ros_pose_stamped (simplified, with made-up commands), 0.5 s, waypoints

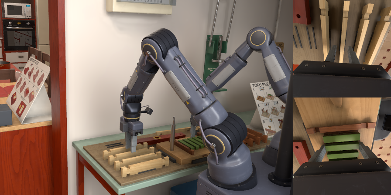R 413 -33 856, 0 0 -100, -100 0 0, 95. L 461 302 868, 0 0 -100, -100 1 0, 33. Base. Camera -591 919 1402, 81 -53 -25, -53 -84 5
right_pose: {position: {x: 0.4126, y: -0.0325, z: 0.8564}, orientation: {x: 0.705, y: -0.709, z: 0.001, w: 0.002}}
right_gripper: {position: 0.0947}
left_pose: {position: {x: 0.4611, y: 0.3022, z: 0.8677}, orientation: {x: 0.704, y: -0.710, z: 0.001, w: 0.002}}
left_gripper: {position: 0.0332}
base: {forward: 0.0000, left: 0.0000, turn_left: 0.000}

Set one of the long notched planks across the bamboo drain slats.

right_pose: {position: {x: 0.4115, y: -0.0342, z: 0.8724}, orientation: {x: 0.705, y: -0.709, z: 0.000, w: 0.003}}
right_gripper: {position: 0.1057}
left_pose: {position: {x: 0.4600, y: 0.3005, z: 0.8597}, orientation: {x: 0.705, y: -0.709, z: -0.001, w: -0.003}}
base: {forward: 0.0001, left: 0.0003, turn_left: 0.000}
